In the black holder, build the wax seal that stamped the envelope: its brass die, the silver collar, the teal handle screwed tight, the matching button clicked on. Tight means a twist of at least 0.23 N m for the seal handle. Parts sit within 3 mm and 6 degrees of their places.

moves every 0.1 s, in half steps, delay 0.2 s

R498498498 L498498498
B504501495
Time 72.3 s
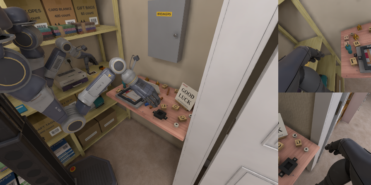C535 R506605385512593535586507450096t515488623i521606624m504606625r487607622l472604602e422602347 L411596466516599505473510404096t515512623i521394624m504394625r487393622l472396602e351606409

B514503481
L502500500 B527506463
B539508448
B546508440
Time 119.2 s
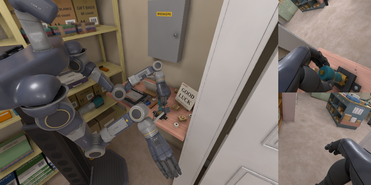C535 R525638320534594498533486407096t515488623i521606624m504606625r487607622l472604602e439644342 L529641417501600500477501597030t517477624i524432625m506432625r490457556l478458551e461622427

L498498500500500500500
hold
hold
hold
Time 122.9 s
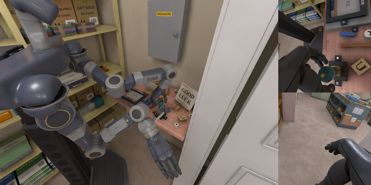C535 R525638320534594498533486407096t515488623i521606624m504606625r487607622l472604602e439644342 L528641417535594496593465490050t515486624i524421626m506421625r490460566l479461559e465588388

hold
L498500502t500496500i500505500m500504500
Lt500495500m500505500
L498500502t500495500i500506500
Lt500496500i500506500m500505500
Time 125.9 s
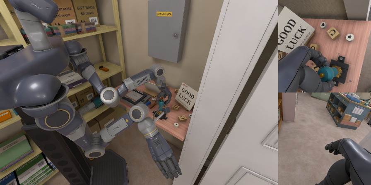C535 R525638320534594498533486407096t515488623i521606624m504606625r487607622l472604602e438644342 L530642416466594505407466514031t515477624i524432626m506430625r490457556l478458551e457605388

L493498495500602500500
L493498495500602502500
L491500498500600500500e524494528
L492500500500600500500e522492526
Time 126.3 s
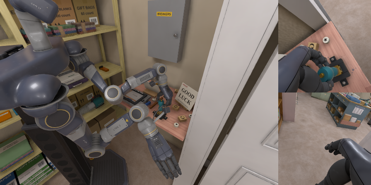C535 R525638320534594498533486407096t515488623i521606624m504606625r487607622l472604602e438644342 L530642416479594527443465574031t515477624i524432626m506430625r490457556l478458551e461604393

L492498502500574500500
L496498503500534500500
hold
hold
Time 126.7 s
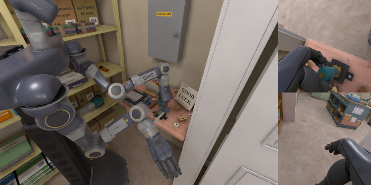C535 R525638320534594498533486407096t515488623i521606624m504606625r487607622l472604602e438644342 L529642416492594533479466592031t515477624i524432626m506430625r490457556l478458551e464604397

Lt501474493i498514496m500512496
L496496503502498502500t500487497i499507498m500506498
L496494503502494502500t500501500i500499500m499500500
L496494503500490500500t500502500i500499500m500499500
L498494500500484500500t500503500i500498500m500498500
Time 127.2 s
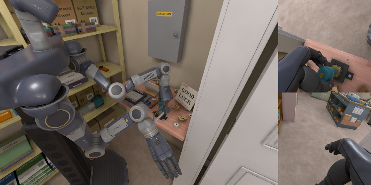C535 R525638320534594498533486407096t515488623i521606624m504606625r487607622l472604602e438644342 L529642416491594534477465591034t516478624i524430626m506429625r490457556l478458551e464603397

L498496500500472500500t500503500i500497500m500497500
L500496502502458500500t500507500i500491500m500492500r500501502l500501502
L502498502502434500500t500505500r500501504l500501503
L503500504500412500500m500497500r500503505l501502506e485498475
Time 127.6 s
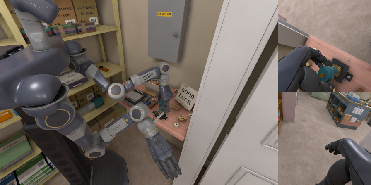C535 R525638320534594498533486407096t515488623i521606624m504606625r487607622l472604602e438644342 L529641416482594530454465581047t515484624i524423626m506422626r490458557l478459552e463604395

L501500506500402500500i500499500r500501506l500501504
L501498506500400500500r500500504l500500502
L499498506500402500500r500499503l500500502
L499498506500402500500r500500502e483498477
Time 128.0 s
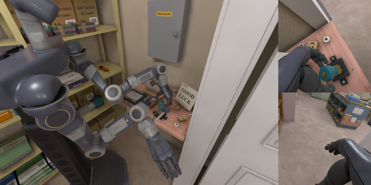C535 R525638320534594498533486407096t515488623i521606624m504606625r487607622l472604602e439644342 L529641417466594510411465529050t515486624i524420626m506421626r490459563l478460556e459604390

L498500509500400500500
L497498507500400500500r500501501l500500502
L495498507502400500500r500501501e489494484
L495498505502400500500l501500501
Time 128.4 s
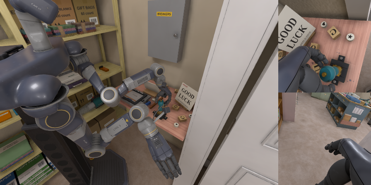C535 R525638320534594498533486407096t515488623i521606624m504606625r487607622l472604602e439644342 L529641417467593488412464469050t515486624i524420626m506421626r490459565l478460558e455604386

L493500506500400500500l501501501
L493500504500402500500
L493498504500402500500e507480496
L493498504500400500500e512476498
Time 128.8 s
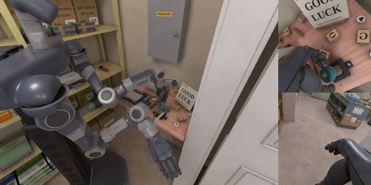C535 R525638320534594498533486407096t515488623i521606624m504606625r487607622l472604602e439644342 L529641417487594468464465414050t515486624i524420626m506421626r490460566l479461560e454603383

L492498502500400500500e517476503
L492500500500400500500e518476507
L492498500500400500500e522470510
L491498498500400500500
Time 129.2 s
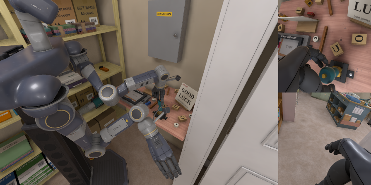C535 R525638320534594498533486407096t515488623i521606624m504606625r487607622l472604602e439644342 L529641417512594467533465412050t515486624i524420626m506421626r490460566l479461560e457597383

L491498498500400500500
L493500497500400500500
L495500495500400500500e524468518
L495498495500406500500
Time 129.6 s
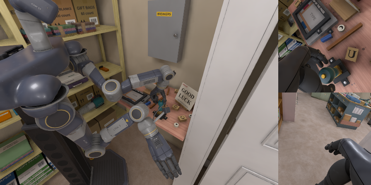C535 R525638320534594498533486407096t515488623i521606624m504606625r487607622l472604602e439644342 L528641417531594485584465458050t515486624i524420626m506421626r490460566l479461560e462592386

L497498496500442500500
L498498500500480500500
hold
L496498503500500498500
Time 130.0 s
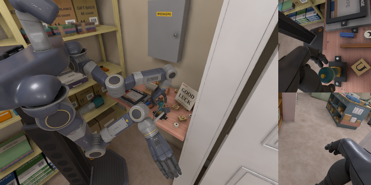C535 R525638320534594498533486407096t515488623i521606624m504606625r487607622l472604602e439645342 L528641417534594497593466490050t515486624i524420626m506421626r490460566l479461560e465588388

hold
L498500500
Lt500496500i500505500m500505500
L498502500t500495500i500506500
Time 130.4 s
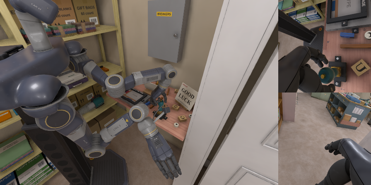C535 R525638320534594498533486407096t515488623i521606624m504606625r487607622l472604602e439645342 L528641417535594497593465490050t515486624i524420626m506421626r490460566l479461560e465588388

L500504500t500495500i500506500m500505500
Lt500496500i500507500m500505500
Lt500496500i500507500m500505500
Lt499496500i500507500m500505500
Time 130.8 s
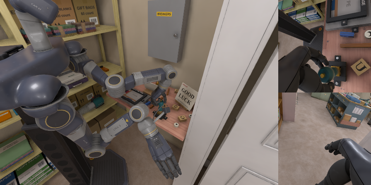C535 R525638320534594498533486407096t515488623i521606624m504606625r487607622l472604602e439645342 L529642417535594497593465490038t516481624i524428626m506427626r490460566l479461560e465588388

Lt500495499i499504499m500503499
Lt501484496i498508497m500507497r500499498l500500498
L498498500500504500500t503474493i498513496m500511495r500500497l501500497
L496498503498524500500t503472492i498515496m500513495r500500497
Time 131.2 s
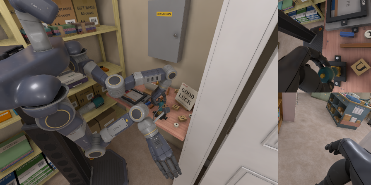C535 R525638320534594498533486407096t515488623i521606624m504606625r487607622l472604602e439645342 L529642417535594497593465490034t515479624i524431626m506430625r490460565l479461559e465588388

L497498505498548500500t502472492i498516495m500514495r500500497l501500497
L497496507500574500500t502473492r500500497e488516490
L499498506500592500500r500500497l500500497
L501498506500600500500r500500497
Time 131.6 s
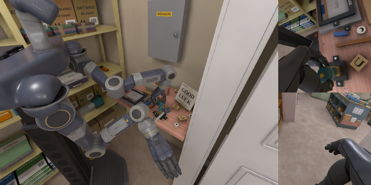C535 R525638320534594498533486407096t515488623i521606624m504606625r487607622l472604602e439644342 L528642417529594482581466452032t516478624i524431625m506430625r491460561l479461555e463591387

L503498505500602500500e479528488
L503498505500602500500i498516496r500499498l500499498
L503498504500600500500
L504498501500600498500e482522493
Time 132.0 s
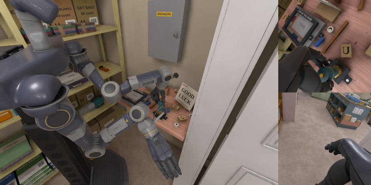C535 R525638320534594498533486407096t515488623i521606624m504606625r487607622l472604602e439644342 L529642417509594467526466410031t516478624i525432626m506430625r491460558l479461553e458597384

L504498499500602498500r499499499l500499499
L504498499500602500500
L504498497500602500500e495514503
L504498497500602500500i497516495r500499499l500499499
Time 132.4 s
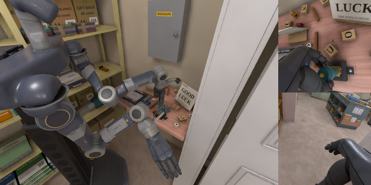C535 R525638320534594498533486407096t515488623i521606624m504606625r487607622l472604602e438644342 L529642417483594469456465417032t516478624i525432626m506430625r490459557l478459552e454602383

L501498496500600500500
L499498496500600500500e508504511
L499498496500602498500
L499498494500602498500
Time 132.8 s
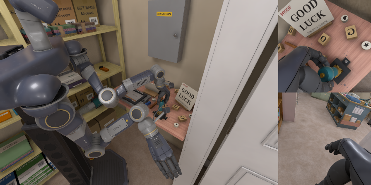C535 R525638320534594498533486407096t515488623i521606624m504606625r487607622l472604602e438644342 L530642417468594486415465461032t516478624i524432626m506430625r490458556l478458551e455604385

L497498495500600500500e519498521
L495498495500602500500
L495498495500602500500
L493498497500600500500e524494526
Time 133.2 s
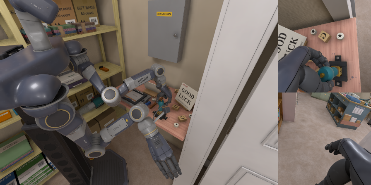C535 R525638320534594498533486407096t515488623i521606624m504606625r487607622l472604602e438644342 L530642416468594512411466531032t516478624i524432626m506430625r490458556l478458551e458604389

L491498498500600500500
L491498498500602500500
L492498500500592500500
L494498501500554500500e513492514
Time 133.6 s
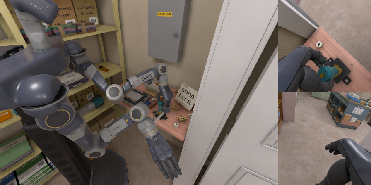C535 R525638320534594498533486407096t515488623i521606624m504606625r487607622l472604602e439644342 L529642416485594531457466584032t516478624i524432626m506430625r490458556l478458551e462604394

L496498503500518500500
hold
hold
L498494502502496500500t501481495i498511497m500510497r500499500
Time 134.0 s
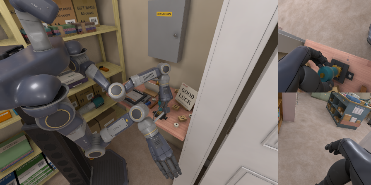C535 R525638320534594498533486407096t515488623i521606624m504606625r487607622l472604602e439644342 L529642416493594533479466592032t516478624i524432626m506430625r490458556l478458551e464603396

L498492502502494500500t500494499i499503499m500503499r500499500
L498492500500490500500t500501500i500499500m500499500r500501500
L498494500500484500500t500502500i500498500m500498500r500501500
L500496500502472500500t500503500i500498500m500497500
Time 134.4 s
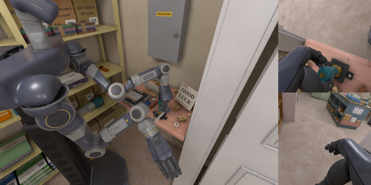C535 R525638320534594498533486407096t515488623i521606624m504606625r487607622l472604602e439644342 L529642416491594533475466591034t516479624i524430626m506429626r490458556l478458551e464603396

L500498502500458500500t500504500i500496500m500497500
L501498504500434500500t500508500i499491499m500493499r500502503l500501501
L501500504500412500500t500505500i499491499m500495500r500501506l501502505e485500478
L503500504500402500500t500502500i499495500m500497500r500501505l500501504
